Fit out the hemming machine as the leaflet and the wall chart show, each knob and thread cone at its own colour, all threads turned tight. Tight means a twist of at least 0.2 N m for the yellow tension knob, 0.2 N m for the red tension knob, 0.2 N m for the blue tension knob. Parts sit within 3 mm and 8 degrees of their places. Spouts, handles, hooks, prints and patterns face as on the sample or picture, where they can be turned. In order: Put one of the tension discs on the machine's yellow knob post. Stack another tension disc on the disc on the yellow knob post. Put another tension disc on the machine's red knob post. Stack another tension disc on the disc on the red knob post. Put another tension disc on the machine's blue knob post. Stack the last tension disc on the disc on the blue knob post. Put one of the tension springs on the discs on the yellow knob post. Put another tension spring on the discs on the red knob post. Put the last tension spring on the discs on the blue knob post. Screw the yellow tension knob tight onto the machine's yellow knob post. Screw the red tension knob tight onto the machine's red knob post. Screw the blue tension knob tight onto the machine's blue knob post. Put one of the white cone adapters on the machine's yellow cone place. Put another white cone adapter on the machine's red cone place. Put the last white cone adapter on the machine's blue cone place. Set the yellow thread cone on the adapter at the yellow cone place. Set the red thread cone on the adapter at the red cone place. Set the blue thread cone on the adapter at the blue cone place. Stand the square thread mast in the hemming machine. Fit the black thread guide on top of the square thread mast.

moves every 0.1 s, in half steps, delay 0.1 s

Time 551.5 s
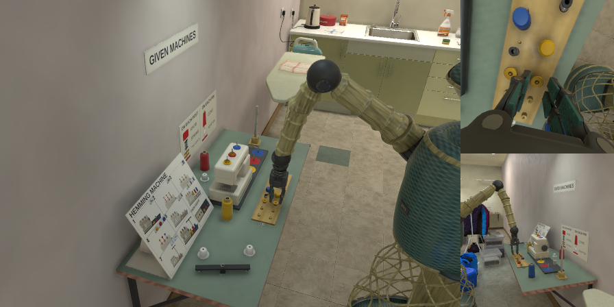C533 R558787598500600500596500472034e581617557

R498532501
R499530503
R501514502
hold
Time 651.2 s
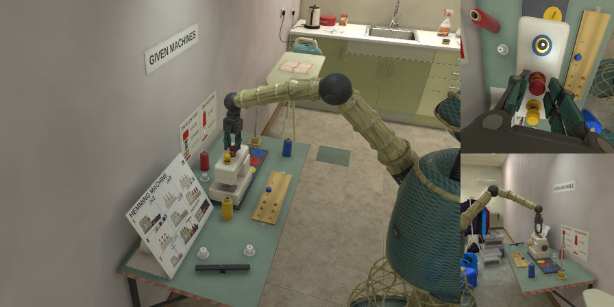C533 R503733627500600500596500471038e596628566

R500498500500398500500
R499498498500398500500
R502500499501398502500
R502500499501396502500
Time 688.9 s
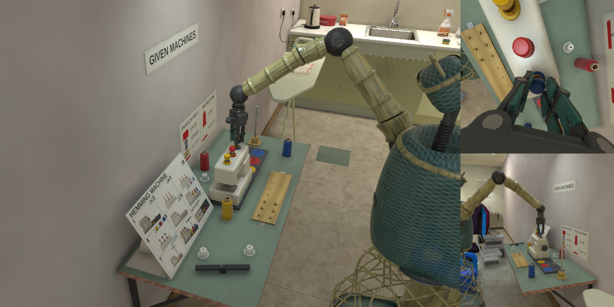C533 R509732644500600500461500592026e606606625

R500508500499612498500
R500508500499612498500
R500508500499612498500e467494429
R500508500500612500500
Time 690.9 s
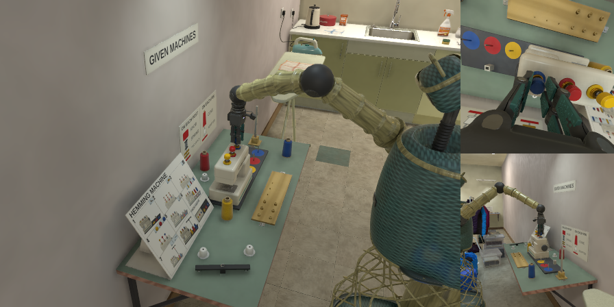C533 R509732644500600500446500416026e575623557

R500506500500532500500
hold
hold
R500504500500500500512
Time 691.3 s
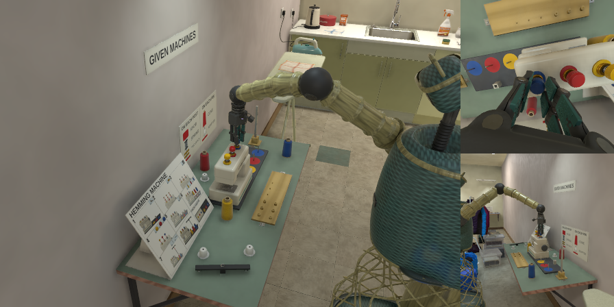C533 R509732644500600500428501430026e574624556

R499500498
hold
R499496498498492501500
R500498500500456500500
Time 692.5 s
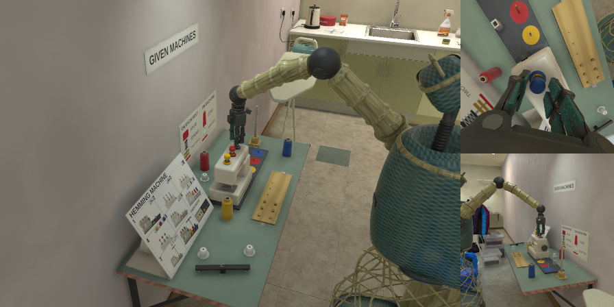C533 R509732644500600500561500420038e586608578

R499498498500394500500
R499500498501392502500
R500500500501392502500
R502498499500394500500
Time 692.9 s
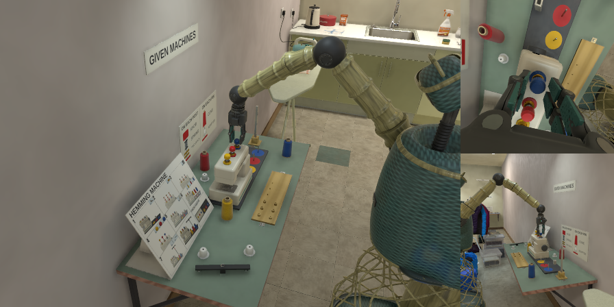C533 R509732644500600500599500489038e593604593

R500498500500394500500
R500500500500394500500
R502500499500392500500
R502500499500392500500e532506580
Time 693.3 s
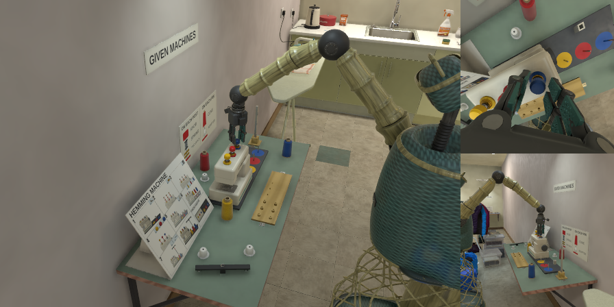C533 R509732644500600500577500564038e600603609

R500500500500394500500
R499500498500394500500
R499500498500392500500
R499498498501392502500
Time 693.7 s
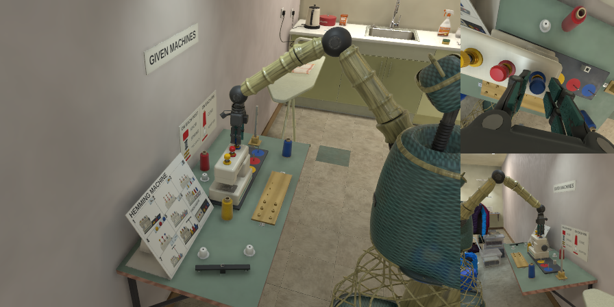C533 R509732644500600500506500600038e606606625

R500500500501394502500e530526574
R502500499500394500500
R502500499502392499500
R499500498500392500500
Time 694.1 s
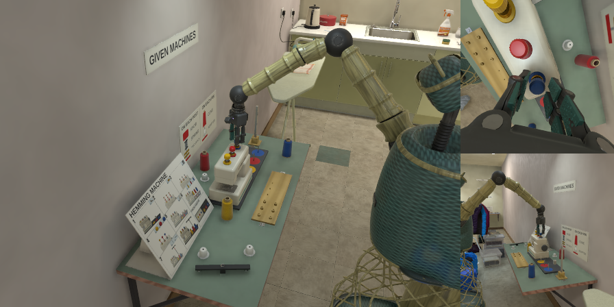C533 R509732644500600500440500580038e611610637

R499500498500394500500
R500500500500394500500
R502500499500400500500e517538554
R501500497500438500500
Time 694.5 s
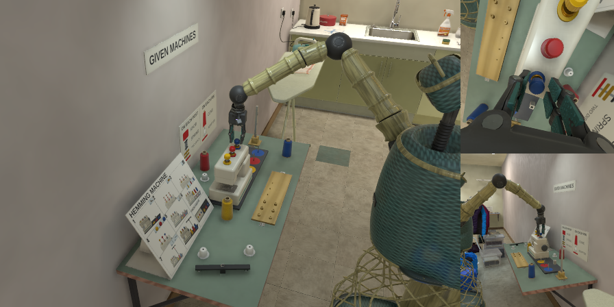C533 R509733644500600500400500502038e616620652

R499498498500478500500
hold
R501500497500500500462
hold
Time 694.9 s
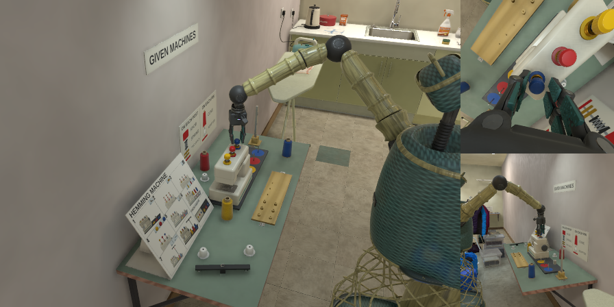C533 R508732644500600500401501483038e616621654

hold
hold
R499498498500508500500
R499498498500544500500
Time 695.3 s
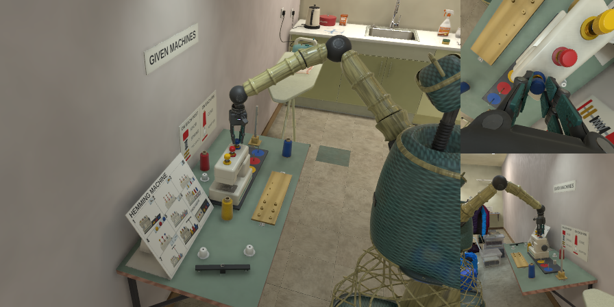C533 R509733644500600500401500484026e616621653

R499498498500582500500
R499498498500600500500
R499500498500604500500e483466446
R499500498502604499500
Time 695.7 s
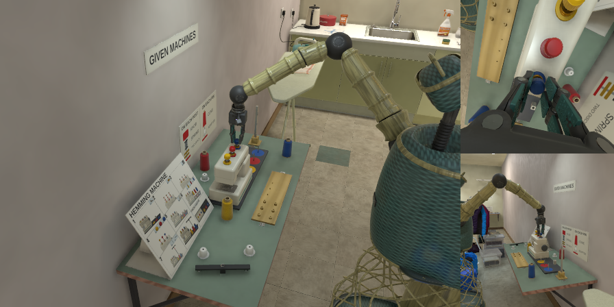C533 R509733644500600499406500534026e614615647

R499500498502604499500
R499500498500604500500
R499500498500604500500e478474438
R499500498499604498500
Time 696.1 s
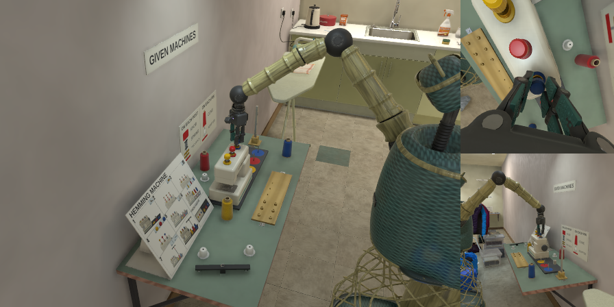C533 R509733644500600500467500594026e608607630

R499500498499604498500
R501500497499602498500
R501498497500602500500
R501498497500604500500
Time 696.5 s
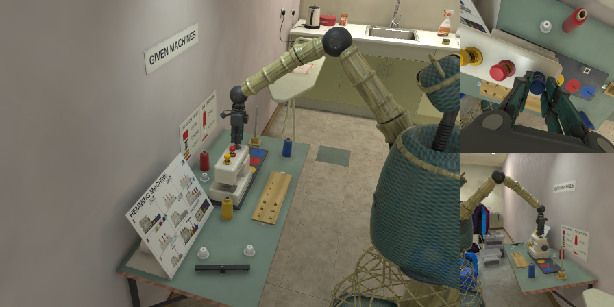C533 R509732644500600500542500591026e602603615

R501498497500604500500
R499498498499602498500
R499500498499602498500
R499498498500604500500
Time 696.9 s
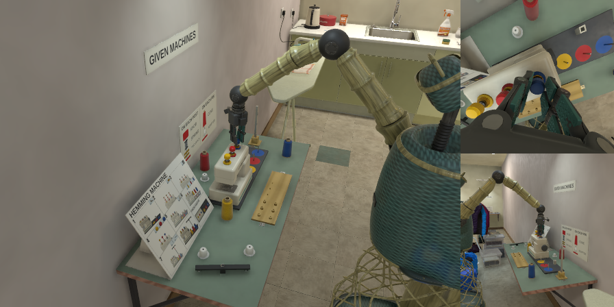C533 R509732644500600500594500535026e595603599

R499498498500604500500
R499498498500604500500e469514433
R499498498500604500500
R499498498499602498500
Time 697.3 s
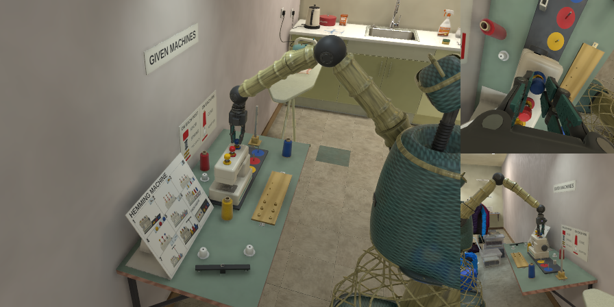C533 R509732644500600500591500458026e589606584

R499498498499602498500
R499498498499604498500
R499498498499604498500
R499498498499604498500
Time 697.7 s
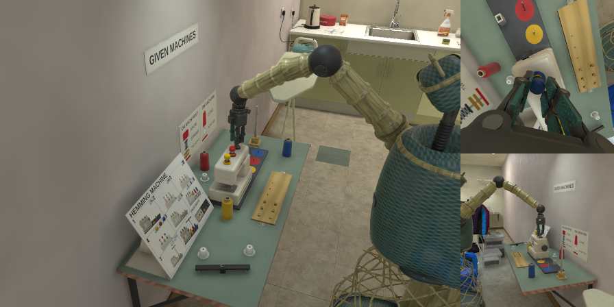C533 R509732644500600500535500406026e582612570

R499498498499602498500
R499498498499602498500
R499498498500596500500
R499498498500560500500
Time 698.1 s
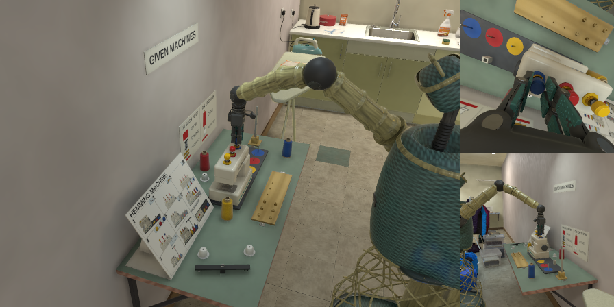C533 R509732644500600500459500409026e577620559

R499498498500522500500
hold
hold
R499498498500498500512
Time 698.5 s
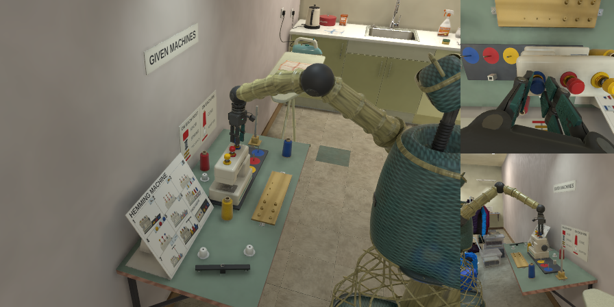C533 R509732644500600500443500418026e576621558

hold
hold
hold
R503502501500492500500
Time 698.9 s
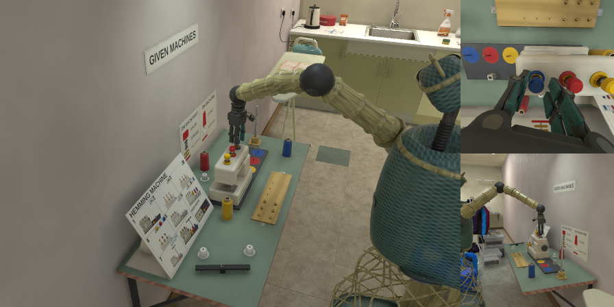C533 R508732644500600500444500417038e576621558

R502502499500456500500
R502500499500418500500
R501498502500400500500
R501498502502396499500
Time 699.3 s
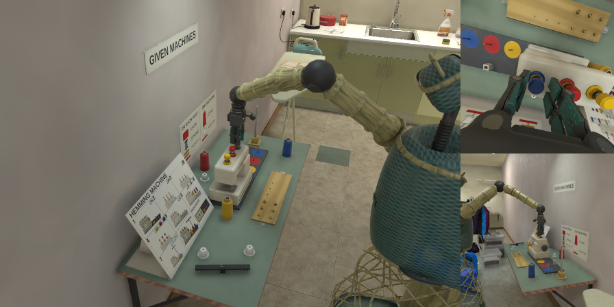C533 R509732644500600500482500402038e579616565

R500498500502396499500
R499498498500396500500
R499498498500396500500
R500500500500396500500
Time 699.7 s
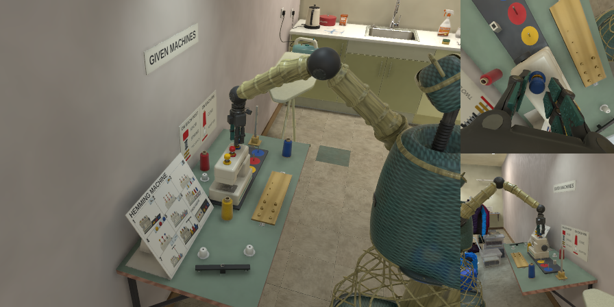C533 R509732644500600500557500418038e586609577

R502500499500396500500
R500498500500396500500
R502498499500396500500
R500498500500398500500
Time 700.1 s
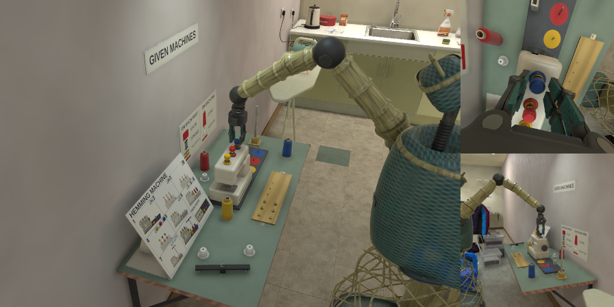C533 R509732644500600500598500482038e592604592

R500500500500398500500
R500500500500396500500
R502500499500396500500
R501498497500396500500
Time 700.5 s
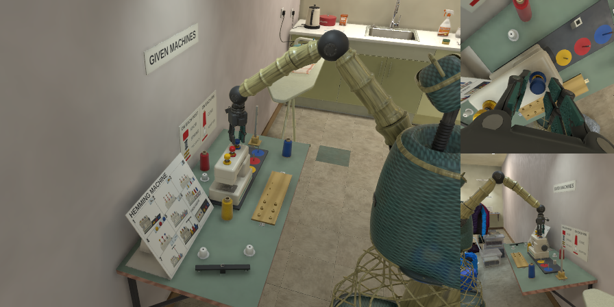C533 R509733644500600500588500548038e597603603

R499498498500398500500
R500500500500398500500
R500500500500396500500
R500500500500396500500
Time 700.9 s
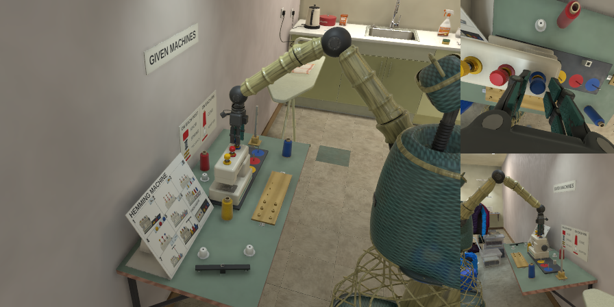C533 R509733644500600500518500598038e605605623

R500500500500396500500e530524574
R501500497500398500500
R501500497500398500500
R501500497500396500500
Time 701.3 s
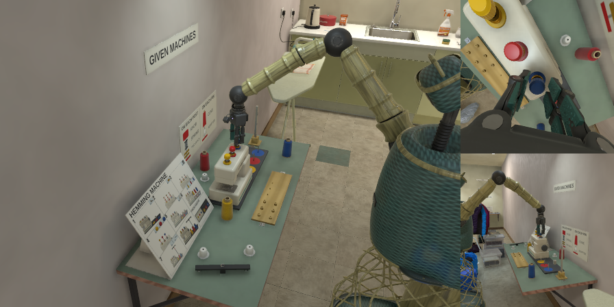C533 R509733644500600500444500583038e611610637

R499500498500396500500
R500500500500396500500
R500498500500396500500e521540559
R500500500500404500500
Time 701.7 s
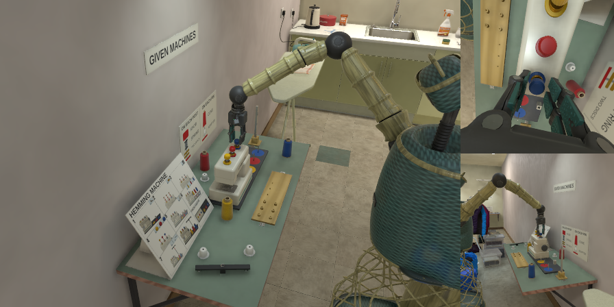C533 R509733644501600500402500519038e615618650

R500500500500440500500
hold
hold
R501498497500500500462
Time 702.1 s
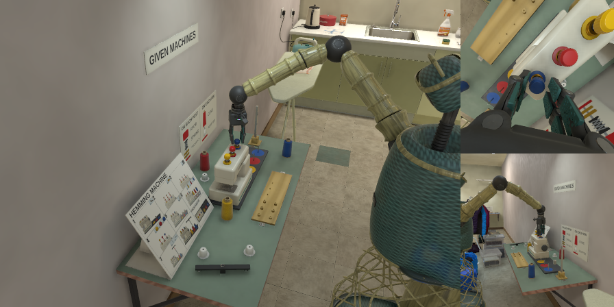C533 R508733644501600500402501482038e616621654

hold
hold
R499500498
R499500498501508502500
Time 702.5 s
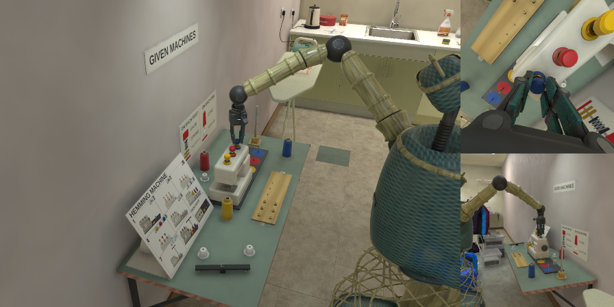C533 R509733644501600500402501482026e616621654

R499500498500544500500
R499500498500582500500
R499500498500600500500
R499500498500604500500e483466451
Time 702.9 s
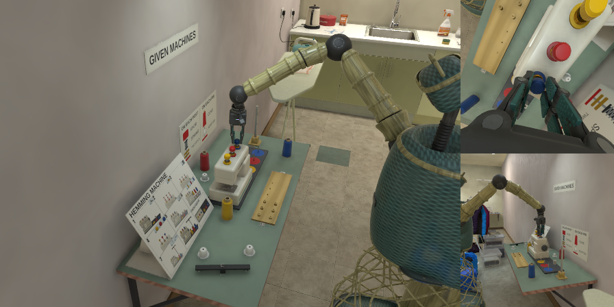C533 R509733644500600500403500523025e614616646

R499500498500604500500
R499500498500604500500
R499500498500604500500
R499500498500604500500
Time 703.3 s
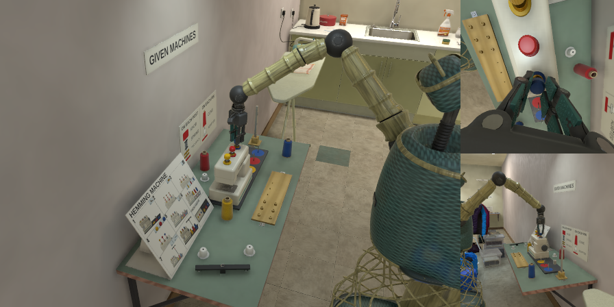C533 R509733644500600500448500585025e609609634

R499500498500604500500
R499500498500604500500
R499500498499602498500
R499500498499602498500e472490434
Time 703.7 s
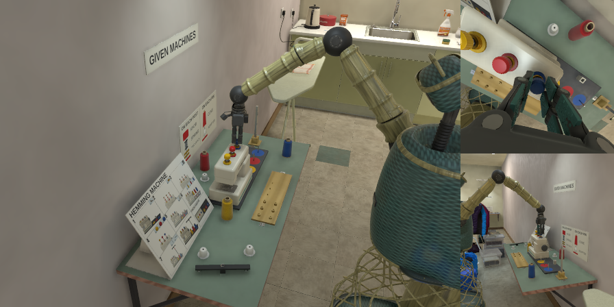C533 R509733644500600500523500597025e603604618

R499500498500604500500
R499500498500604500500
R499500498500604500500
R499500498500602500500
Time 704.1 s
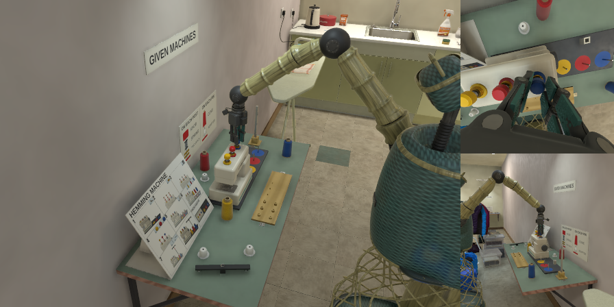C533 R509732644500600500585500553025e597603603

R499500498498602501500
R499500498500604500500
R499500498500604500500
R499500498500602500500
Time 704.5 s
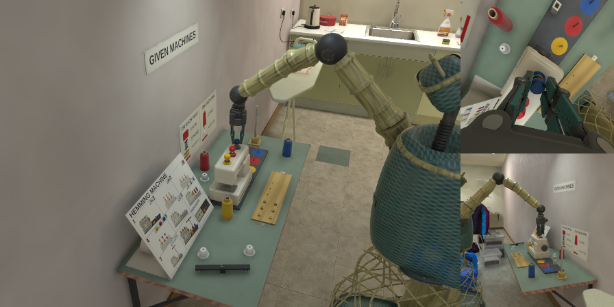C533 R509732644500600500599500487025e592604591

R499500498500604500500
R499500498500604500500
R499500498499602498500
R499500498499602498500
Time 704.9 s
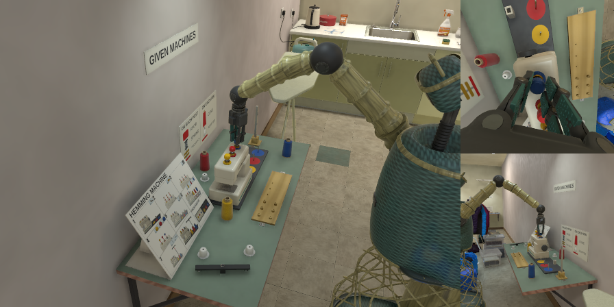C533 R509732644500600500554500416025e584611573

R499500498499604498500
R499500498500604500500
R499500498500604500500
R499500498500596500500
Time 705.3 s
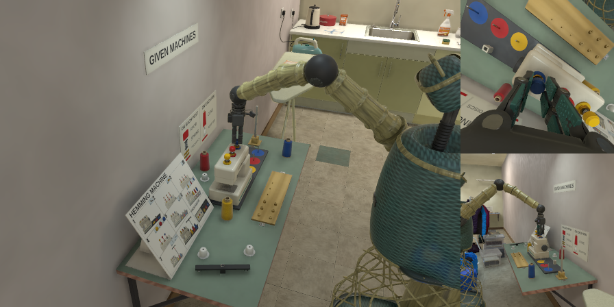C533 R509732644500600500479500402025e578618561

R499500498500560500500
hold
hold
hold
